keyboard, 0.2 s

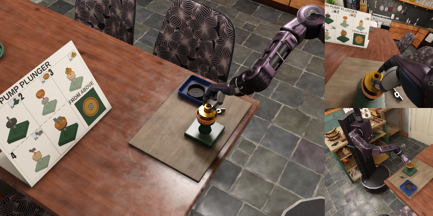R 163 990 893, -37 88 -29, -61 0 79, 9, tips 13 25 104, 13 56 105, 6 38 52, -9 36 47, -18 36 43. Base. Camera 1892, 1 75 67, 100 -1 0

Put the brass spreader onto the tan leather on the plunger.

> a1 f5 x9
